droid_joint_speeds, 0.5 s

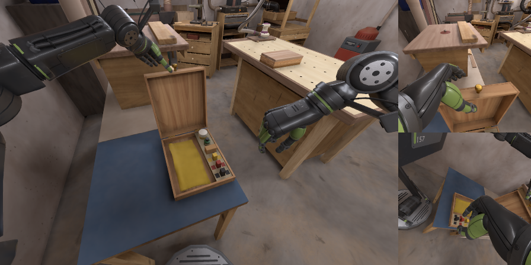R joints 88 69 -66 120 122 -79 -35, 342 -197 273, 0 0 -100, 0 100 0, 15, tips 15 26 124, 15 68 125, 7 44 74, -10 40 66, -21 39 59. L joints 109 30 -95 72 72 -57 89, 696 120 362, 31 -49 -81, -88 -47 -6, 83, tips 15 3 124, 20 -94 126, 4 -96 125, -13 -96 122, -27 -92 108. Torso joints 433. Base. Camera 104 -2 579, 70 -1 -71, -2 -100 0

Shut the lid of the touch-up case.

[0.00, 0.00, 0.00, 0.00, 0.00, 0.00, 0.00, 0.85, 0.000, 0.000, 0.000, 0.000, 0.000, 0.000, 0.000, 0.000, 0.000, 0.000, 0.000, 0.000, 0.000, 0.000, 0.000, -0.13, -0.07, -0.03, 0.06, -0.20, 0.08, 0.20, 0.31, 0.000, -0.015, 0.001, 0.000, 0.009, 0.000, 0.000, 0.011, 0.000, 0.000, 0.009, 0.000, -0.001, 0.003, 0.001, 0.000, 0.000, 0.000, 0.000]
